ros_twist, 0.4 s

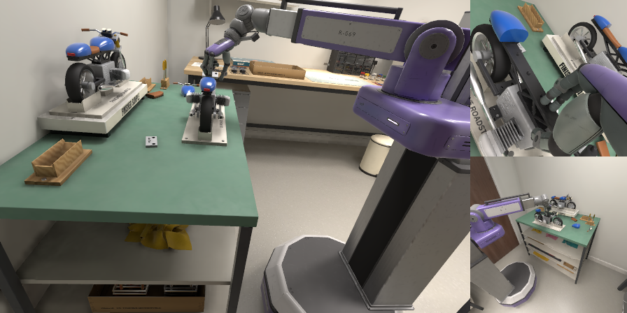R 594 -257 1023, 4 1 -100, 87 49 4, 34, tips 15 23 122, 24 72 123, 6 72 122, -9 31 78, -18 32 70. Base. Camera 603 656 1201, -11 -87 -48, -99 7 11

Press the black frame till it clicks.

twist: {linear: {x: 0.003, y: -0.002, z: 0.052}, angular: {x: 0.02, y: 0.00, z: 0.00}}
gripper: {position: 0.035}
thumb: {thumb_x: 0.000, thumb_y: 0.000, thumb_z: 0.000}
index: {index_x: 0.000, index_y: 0.000, index_z: 0.000}
middle: {middle_x: -0.001, middle_y: 0.002, middle_z: 0.004}
ring: {ring_x: 0.000, ring_y: 0.000, ring_z: 0.000}
little: {little_x: 0.000, little_y: 0.000, little_z: 0.000}
cmd_vel: {linear: {x: 0.000, y: 0.000}, angular: {z: 0.000}}
